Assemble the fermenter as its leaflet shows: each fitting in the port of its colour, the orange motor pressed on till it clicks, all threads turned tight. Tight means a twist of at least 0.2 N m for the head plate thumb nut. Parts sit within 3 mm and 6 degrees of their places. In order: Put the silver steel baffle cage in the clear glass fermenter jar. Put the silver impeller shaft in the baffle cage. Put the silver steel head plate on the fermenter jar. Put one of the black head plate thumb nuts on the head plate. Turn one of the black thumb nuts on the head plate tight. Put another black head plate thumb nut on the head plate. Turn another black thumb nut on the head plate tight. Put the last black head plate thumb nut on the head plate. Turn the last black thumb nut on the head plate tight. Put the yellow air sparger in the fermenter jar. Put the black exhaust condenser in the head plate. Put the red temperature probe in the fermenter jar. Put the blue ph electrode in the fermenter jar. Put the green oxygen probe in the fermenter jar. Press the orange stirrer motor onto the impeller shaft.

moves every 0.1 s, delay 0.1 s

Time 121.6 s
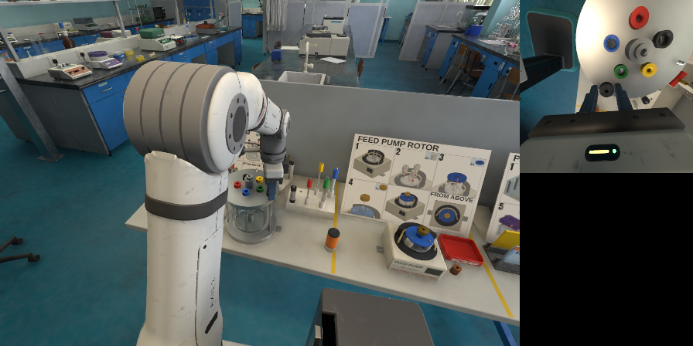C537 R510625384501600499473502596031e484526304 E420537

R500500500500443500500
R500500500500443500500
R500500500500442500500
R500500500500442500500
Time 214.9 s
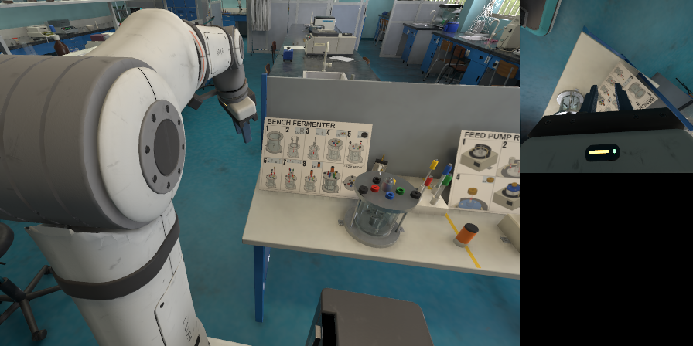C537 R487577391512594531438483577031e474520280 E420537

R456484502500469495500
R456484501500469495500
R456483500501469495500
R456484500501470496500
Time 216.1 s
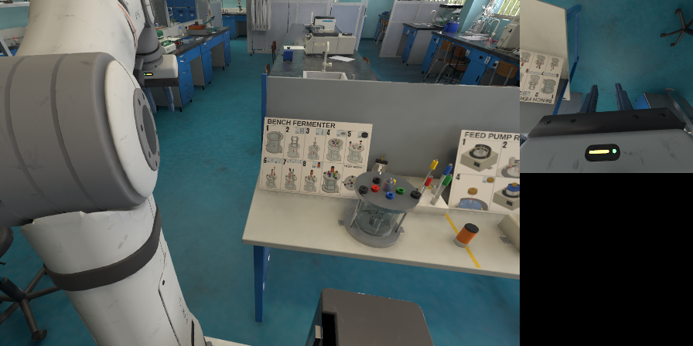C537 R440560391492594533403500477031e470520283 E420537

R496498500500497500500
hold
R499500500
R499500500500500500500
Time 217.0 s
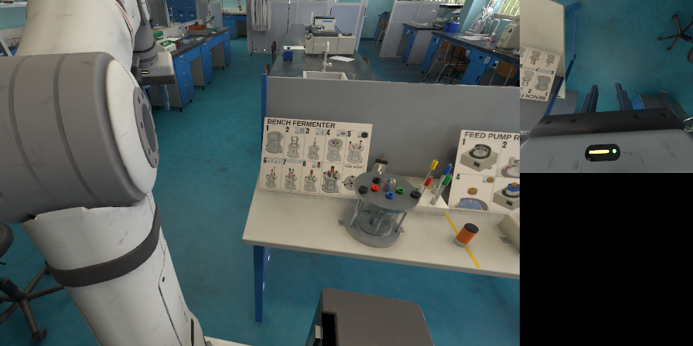C537 R439560392491594533403500474031e469520284 E420537

R499500500 B520500501
B531500501
B540500502
B546500502
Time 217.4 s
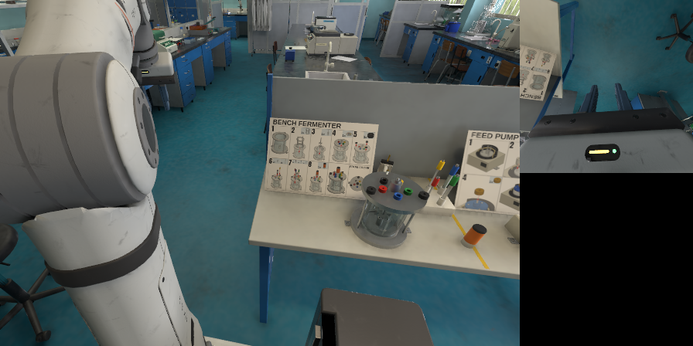C537 R439560391491594533403500474031e467520284 E420537

B550500503
B551500503
B549500504
B545501504
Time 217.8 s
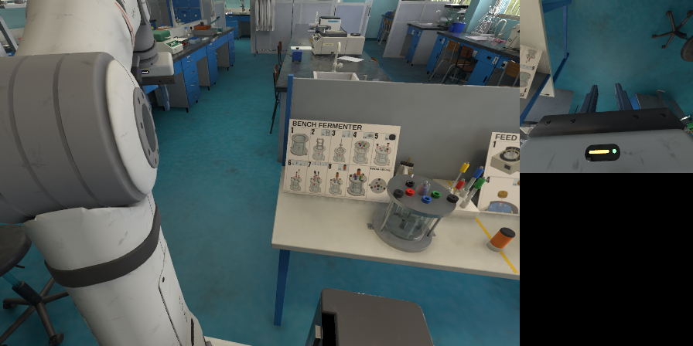C537 R439560391491594533403500474031e468520284 E420537

B538501504
B528501503
B517501501
hold
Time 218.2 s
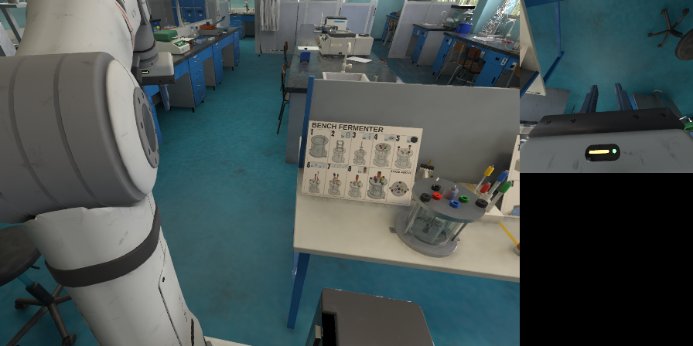C537 R439560392491594533403500474031e470520283 E420537

B504501495
B505501488
B508501478
R500500500 B511501466
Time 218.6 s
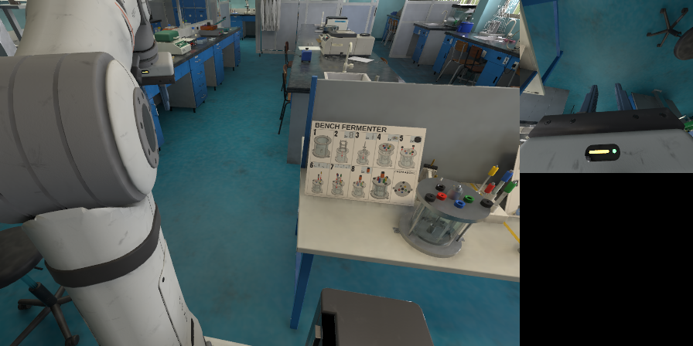C537 R439560391491594533403500474031e469520284 E420537

B514500455
R500500501 B517500445
B520500435
R501500501 B524499425
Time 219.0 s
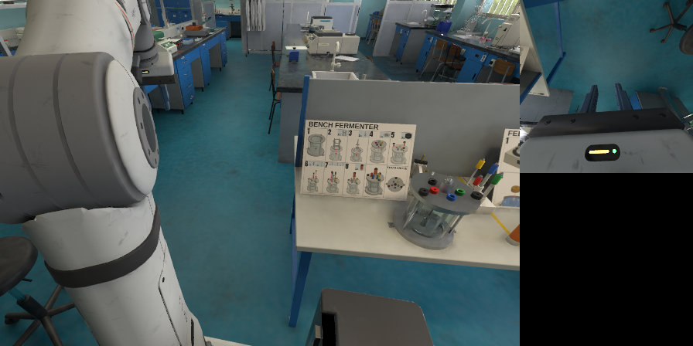C537 R439560392491594533403500474031e469520284 E420537

B526499415
B528498406
R502499499 B531497396
R501500501 B534495390
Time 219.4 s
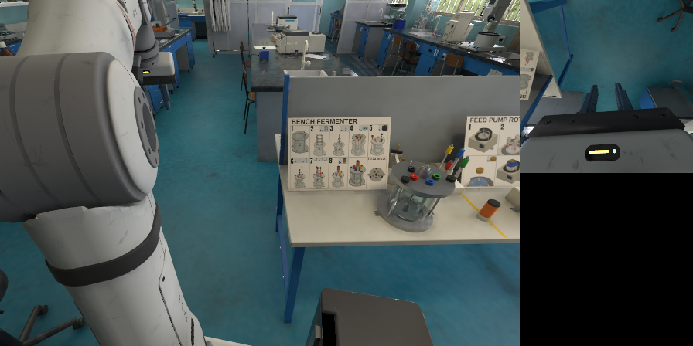C537 R439559392491594533403500474031e468520285 E420537

B535496387
B536495383
B538493378
B538493377
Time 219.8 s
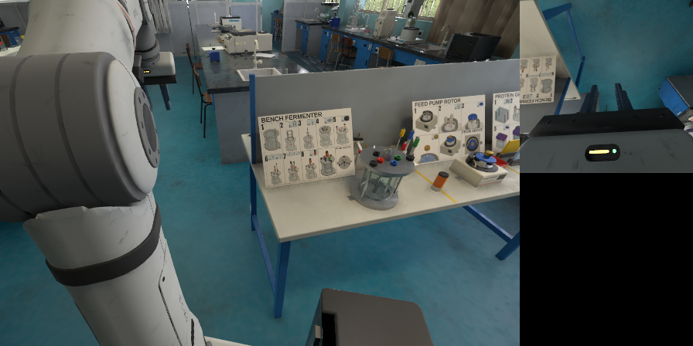C537 R439559392491594533403500474031e468520285 E420537

R500501500 B538493375
B540489374
B543487383
R495505506 B539494398
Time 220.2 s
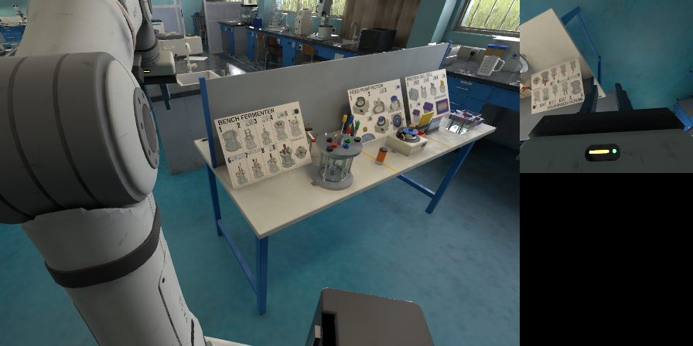C537 R440560392491594533403500474031e468520284 E420537

B538493397
B540488407
R493508510 B536493418
B534494416
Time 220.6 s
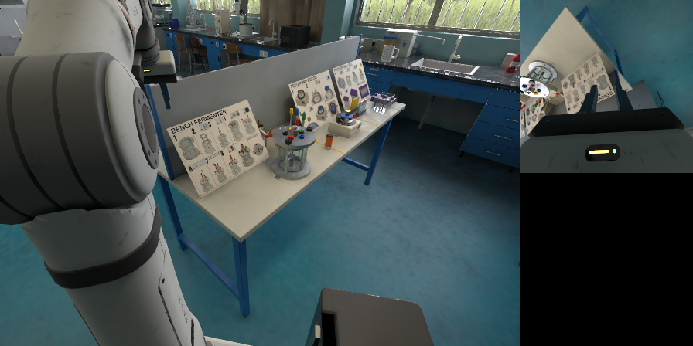C538 R440562392491594532403500474031e471520282 E420537

B536489424
B532492430
R500500498 B529495432
B529491438
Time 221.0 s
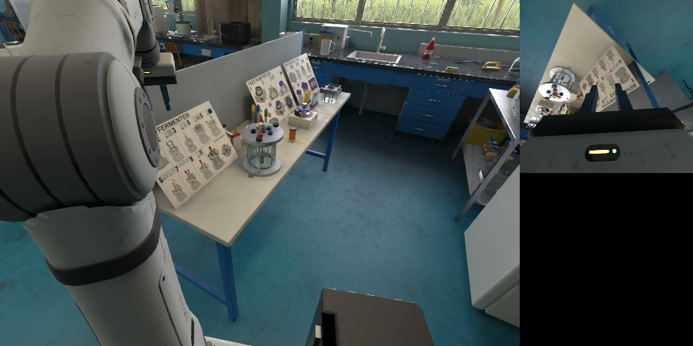C537 R440560392491594533403500474031e468520285 E420537

B526491443
B521494448
B520492453
B517490461
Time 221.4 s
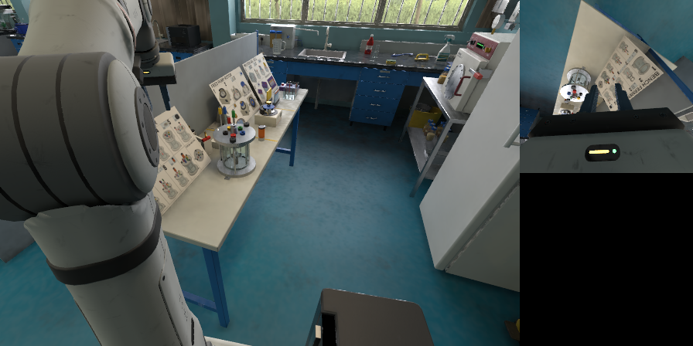C537 R439559392491594534403500474031e468520285 E420537

B514492464
B512491468
R500500500 B510490476
B506490482
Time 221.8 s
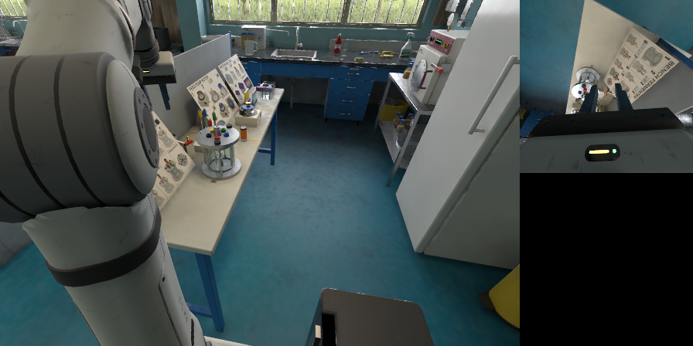C537 R439560392491594533403500474031e469520284 E420537

B502490487
R500499498 B501490492
B502490493
R499500500 B505490495
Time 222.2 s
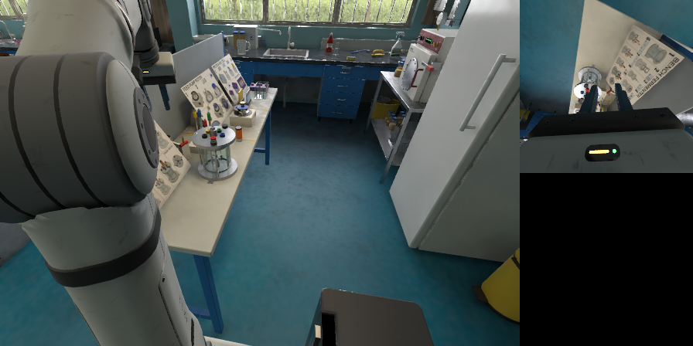C537 R439560391491594533403500474031e469520283 E420537

B509490498
B512490502
B516491506
B520491509
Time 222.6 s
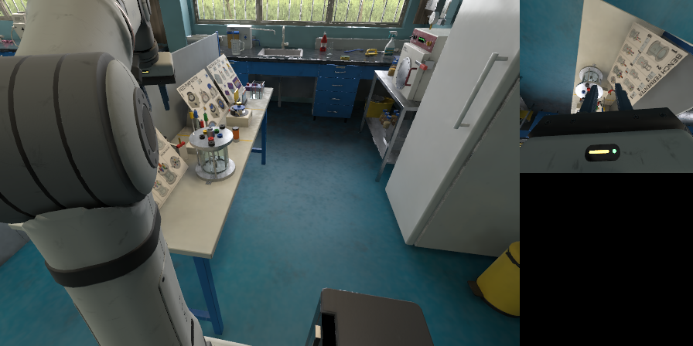C537 R439560392491594533403500474031e469520284 E420537

B523491511
B526492513
B530493515
R499500500 B533493517
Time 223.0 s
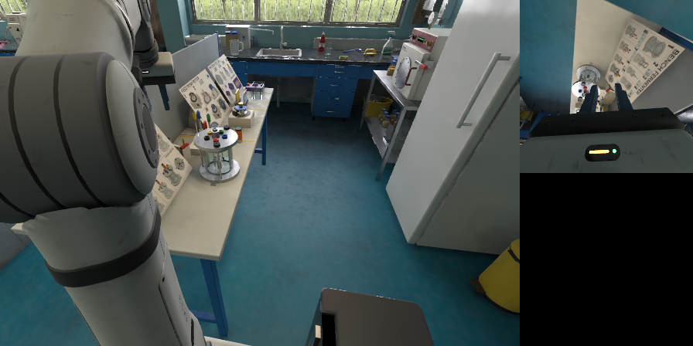C537 R439560392491594533403500474031e468520284 E420537

B536494518
B539494518
B541495518
B544496517
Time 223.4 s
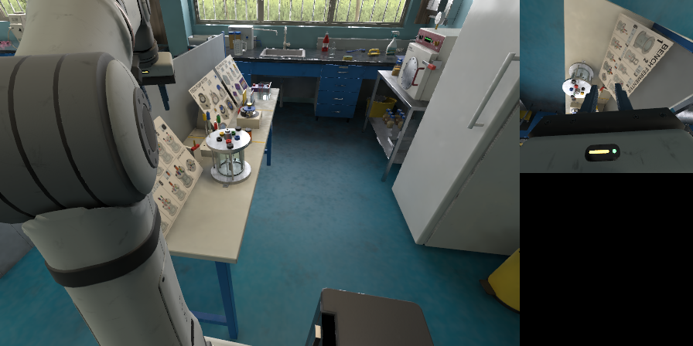C537 R439560392491594533403500474031e467520284 E420537

B547496517
B549497517
B551497517
B553498517
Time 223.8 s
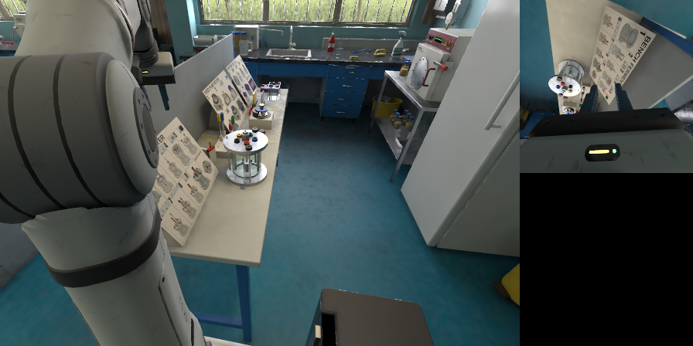C537 R439560392491594533403500474031e467520284 E420537

B555499517
B557500517
B558500516
B559501516
